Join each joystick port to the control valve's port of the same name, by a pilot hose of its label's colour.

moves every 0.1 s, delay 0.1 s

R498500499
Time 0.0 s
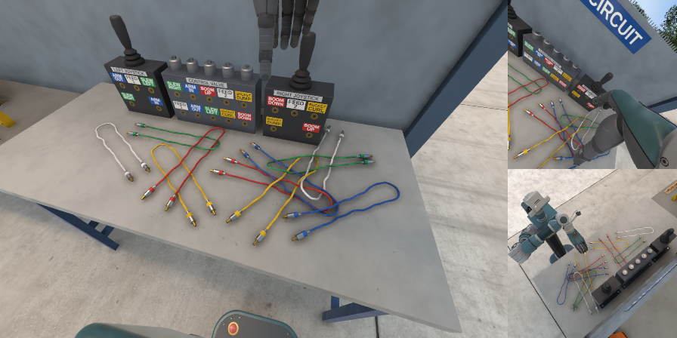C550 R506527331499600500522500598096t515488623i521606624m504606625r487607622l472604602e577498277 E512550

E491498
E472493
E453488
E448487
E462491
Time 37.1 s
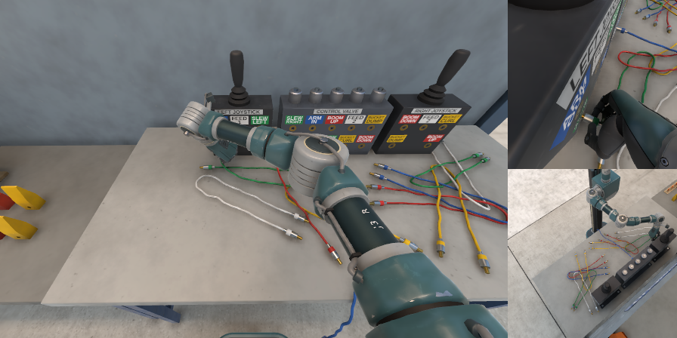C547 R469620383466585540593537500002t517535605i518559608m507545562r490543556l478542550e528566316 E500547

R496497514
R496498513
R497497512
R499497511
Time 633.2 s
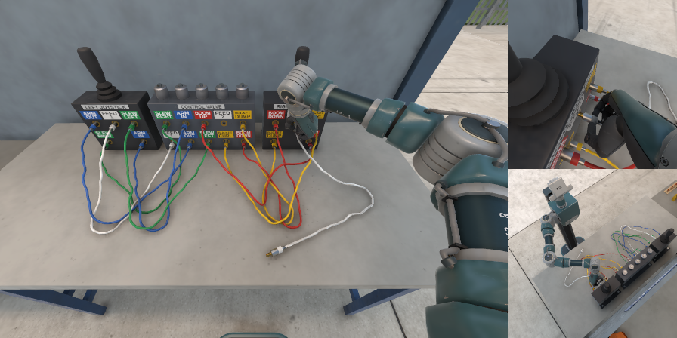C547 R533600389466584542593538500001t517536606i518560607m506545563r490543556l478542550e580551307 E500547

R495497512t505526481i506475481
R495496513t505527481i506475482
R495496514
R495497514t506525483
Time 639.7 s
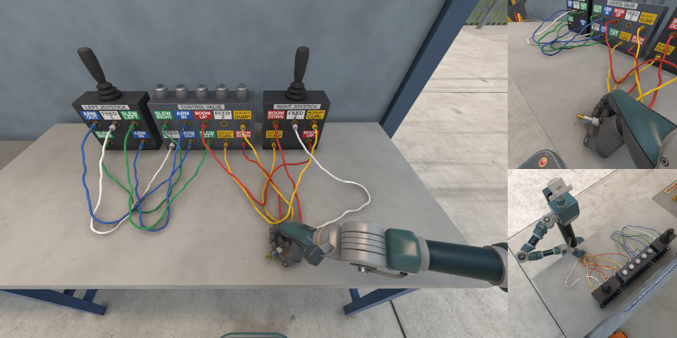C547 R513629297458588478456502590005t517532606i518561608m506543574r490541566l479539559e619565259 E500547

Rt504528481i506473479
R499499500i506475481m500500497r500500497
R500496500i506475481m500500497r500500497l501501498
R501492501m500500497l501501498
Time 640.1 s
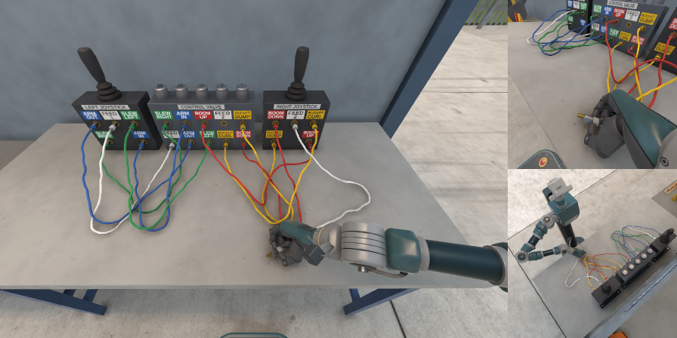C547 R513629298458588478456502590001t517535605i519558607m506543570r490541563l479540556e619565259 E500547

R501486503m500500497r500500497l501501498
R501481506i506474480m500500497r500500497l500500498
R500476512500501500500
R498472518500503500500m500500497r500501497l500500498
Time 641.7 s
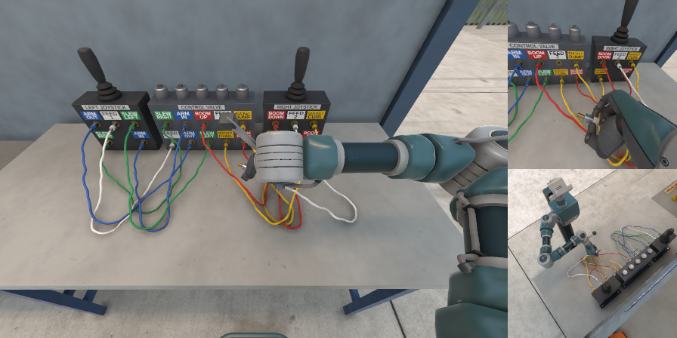C547 R494593337455588517550509586001t517536605i519559607m506545563r490542557l478542551e588553302 E500547

R474497525496533504500
R474499527496532505500
R475502528495532507500
R476502528496531508500
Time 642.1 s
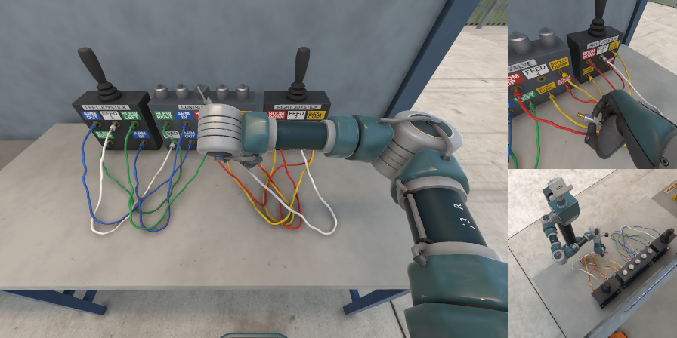C547 R484592349461587531583519553001t517536605i519559607m506545563r490542557l478542551e565554313 E500547

R477503529497531509500
R478504531498530510500
R480506537499525509500
R483508541500518507500
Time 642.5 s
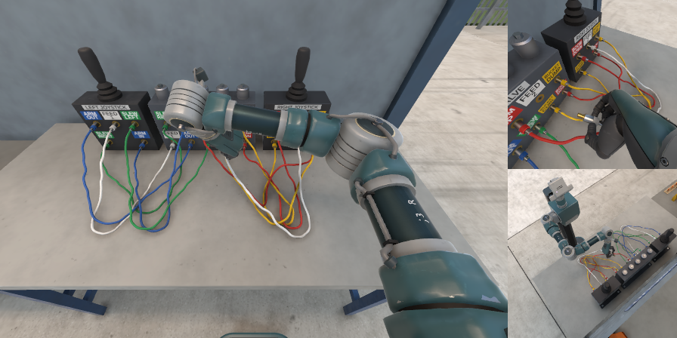C547 R475593362466584543594533511001t517536605i519559607m506545563r490542557l478542551e546557316 E500547

R490511539500509504500
R497513532
R501511523
R502508514
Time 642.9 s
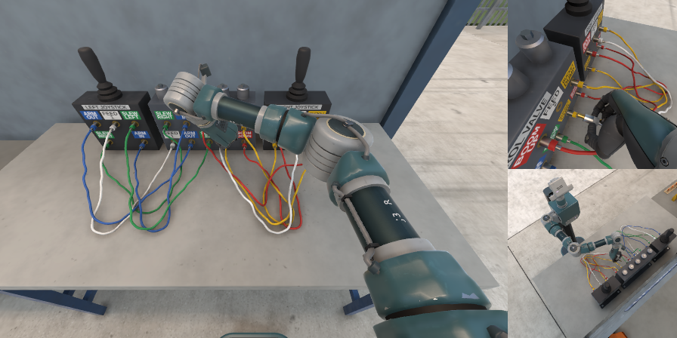C547 R472598377467583546593537499001t517536605i519559607m506545563r490542557l478542551e535557316 E500547

R501504506
R501501501501500500500
hold
hold
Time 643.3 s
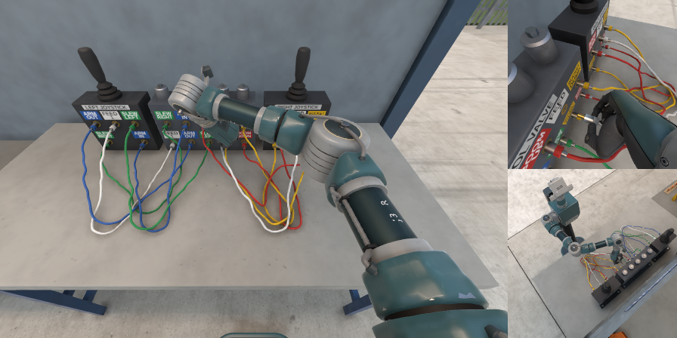C547 R472600380467582547593537500001t517536605i519559607m506545563r490542557l478542551e534558316 E500547

R499501504498501500500
R499502509496503500500e486493499
R498502512496503500500e484491498
R499501511497502500500e484492499
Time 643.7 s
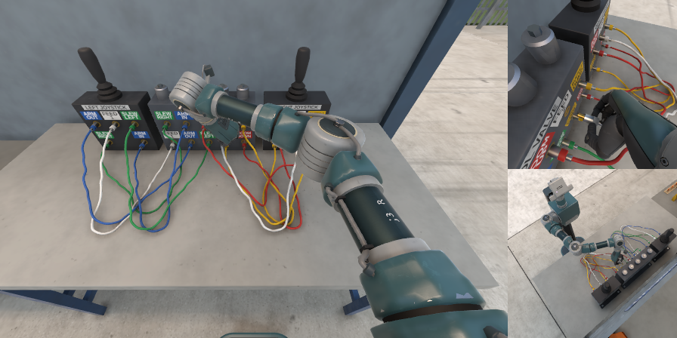C547 R472601383468584545593537496001t517536605i519559607m506545563r490542557l478542551e532557316 E500547

R499500509498502500500
R500499506499501500500
hold
hold
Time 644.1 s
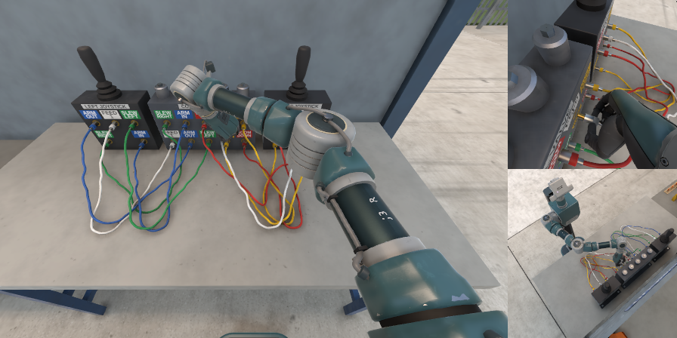C547 R472600387469585543593537494001t517536605i519559607m506545563r490542557l478542551e527554315 E500547

hold
R500500501
R500500502
R499500503
R500499503
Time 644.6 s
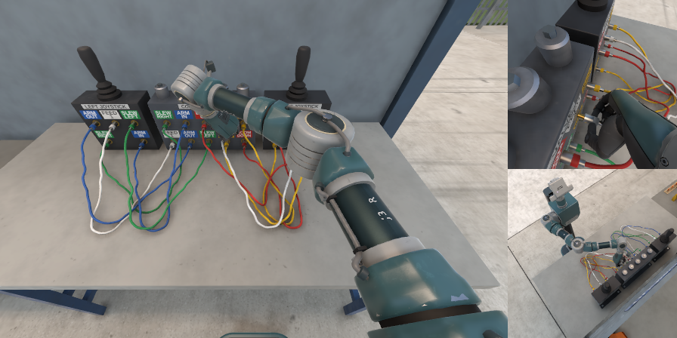C547 R472600387469585543593537494001t517536605i519559607m506545563r490542557l478542551e526554315 E500547

hold
hold
hold
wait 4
R500498500500498500500
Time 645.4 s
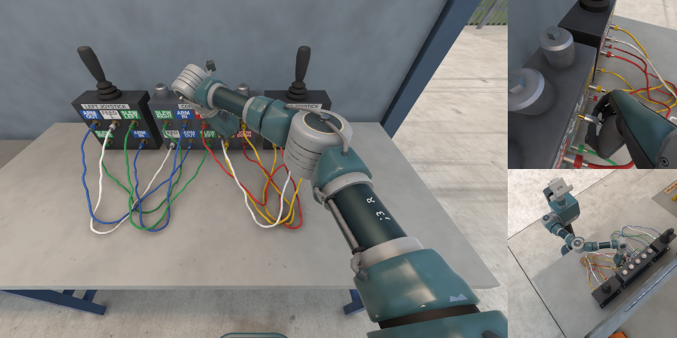C547 R473600389469585543593537494001t517536605i519559607m506545563r490542557l478542551e525554315 E500547

R499497501500496500500
R500496501500495500500
R500496501500495500500
R499496503
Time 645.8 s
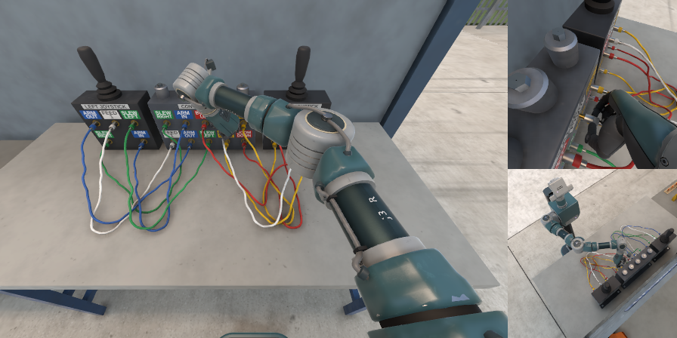C547 R473600389467585541593537498001t517536605i518559607m506545563r490542557l478542551e526554315 E500547

R498497507
R496498510t505527480i506472479m500501500r500501499
R496498511
R496498513
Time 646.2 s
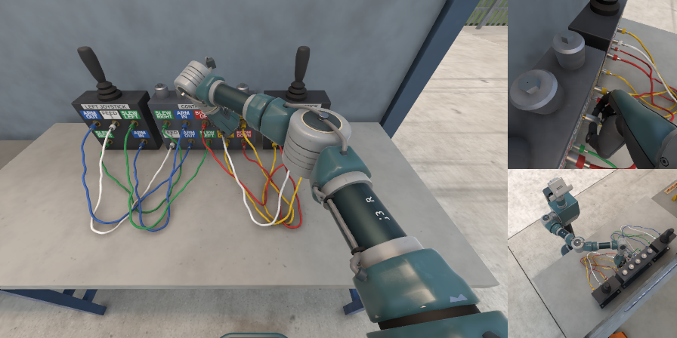C547 R472599391466585540593537500001t515537604i518561607m506545563r490543556l478542551e524553316 E500547

R497498514t507525482
R496499512
R497499511
R499499510t508523484i507469478
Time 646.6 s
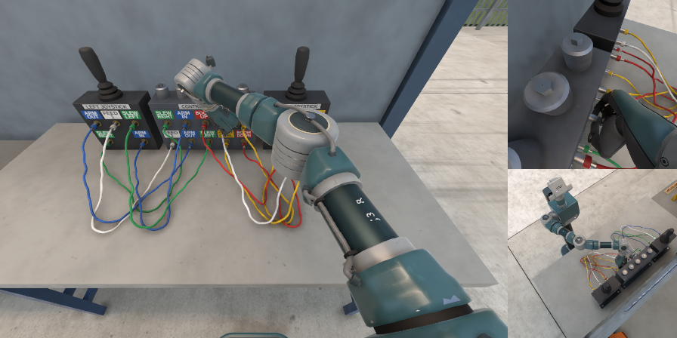C547 R471599395466585540593537499000t513539603i518563608m506545563r490543556l478542551e519553315 E500547

hold
R500499504
R500499501
R500499500
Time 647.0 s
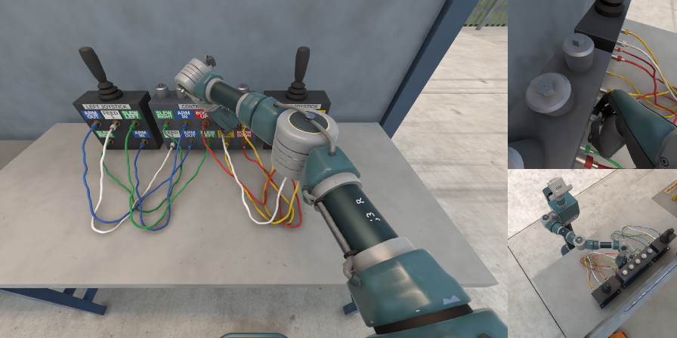C547 R472599395466585540593537499000t513539603i518563608m506545563r490543556l478542551e519553315 E500547

hold
hold
R499499499i507471480
R499498497t506514492i505478486m500499503r500499502l500500501
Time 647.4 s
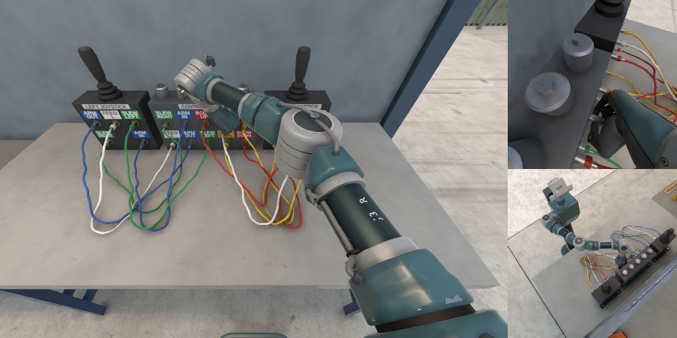C547 R472599394466585540593537500000t514539603i518562608m506545563r490543556l478542551e521553315 E500547

R499498497t503495502i500498497m500499506r500499504l501498505
R499498496t501481504i498514500m500498510r500497507
R498494495t500479504i498517500r500498508l501498506
R498490493t500481502i498518500m500500507r500499505l500499504
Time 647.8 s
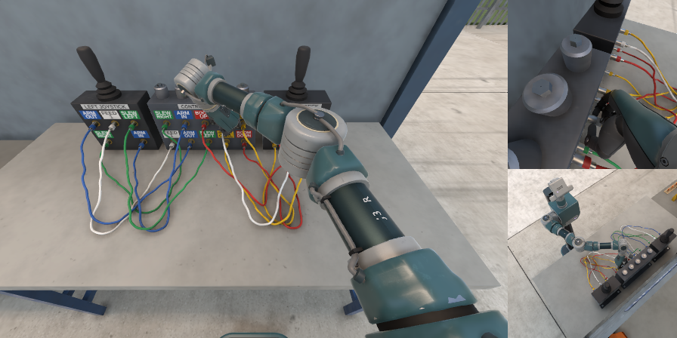C547 R472599393466585540593537500012t516528607i517568607m506543570r490540561l479540556e523553315 E500547

R501484489t501492499i499511499r500501503l500500503
R504477482t501498499i500502499r500500501e518484502
R507471472i500497500r500500501e526481503
R510468464501500498500e531479501
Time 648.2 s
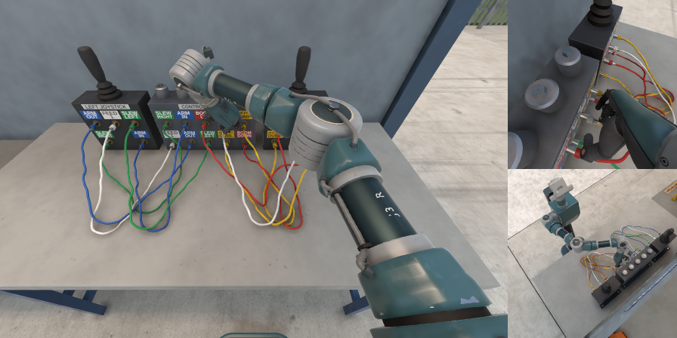C547 R473591387466585541593537500031t516516607i516581607m506544575r490540566l479539559e527549315 E500547

R513468457502500496500e531469498
R517470451502501495500e530454493
R520474447502501494500e528446487
R522478445502501493500e523446483
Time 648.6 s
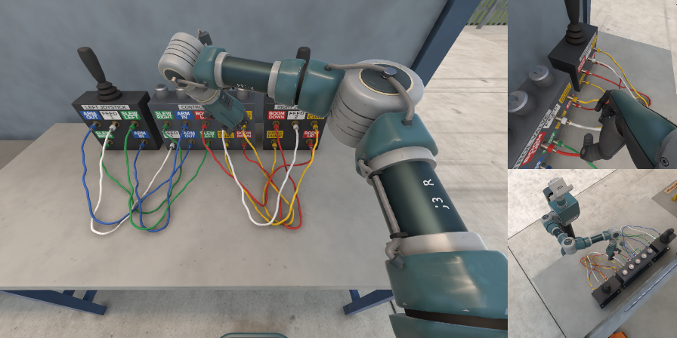C547 R479579369470585544595532501030t516516607i516578607m506544575r490540566l479539559e541536315 E500547

R523482445503502492500e518450480
R524486446503502491500e514456479
R522490451502501492500e512465480
R519492458501501494500e509469480
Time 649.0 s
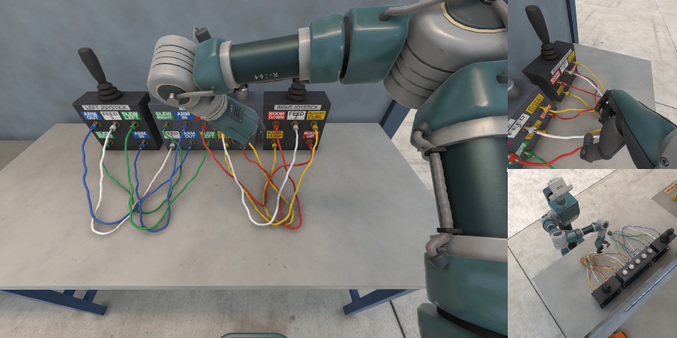C547 R489572347481585549598522501030t516516607i516578607m506544575r490540566l479539559e549515307 E500547

R514495469501501496500e507479485
R509497480e505489492
R504499490
hold
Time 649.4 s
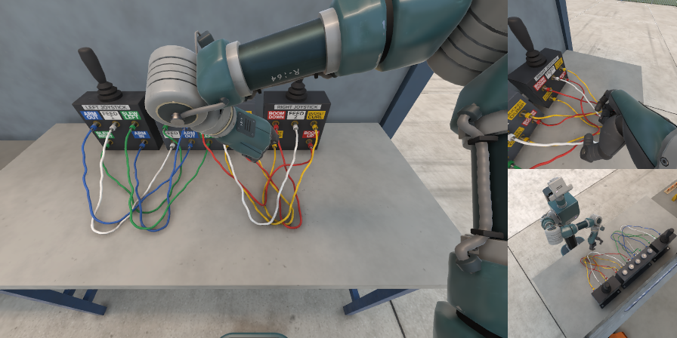C547 R495570337485585550598518500030t516516607i516578607m506544575r490540566l479539559e553505301 E500547

hold
R498500499
hold
hold
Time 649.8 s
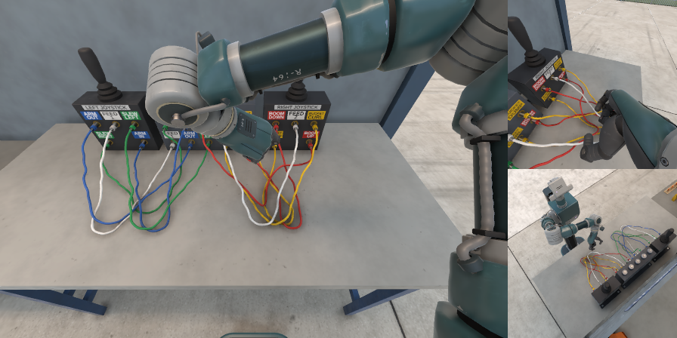C547 R495570336485585550598518500030t516516607i516578607m506544575r490540566l479539559e553505300 E500547

R498500499
hold
hold
hold
hold
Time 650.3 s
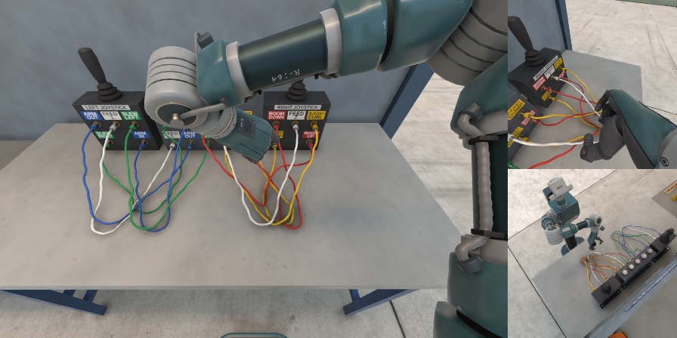C547 R495570336485585550598518500030t516516607i516578607m506544575r490540566l479539559e553505300 E500547

hold
hold
hold
hold
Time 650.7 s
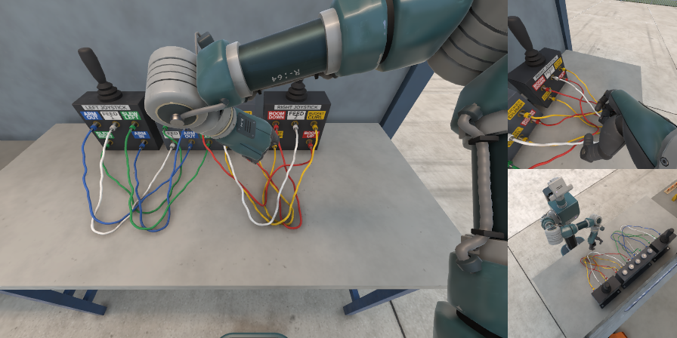C547 R495570336485585550598518500030t516516607i516578607m506544575r490540566l479539559e553505300 E500547

hold
hold
hold
hold
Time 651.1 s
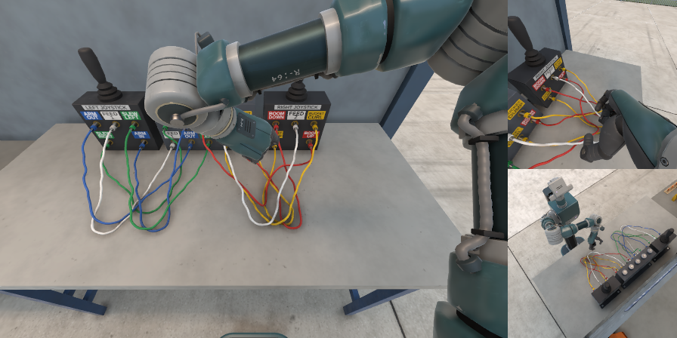C547 R495570336485585550598518500030t516516607i516578607m506544575r490540566l479539559e553505300 E500547

done
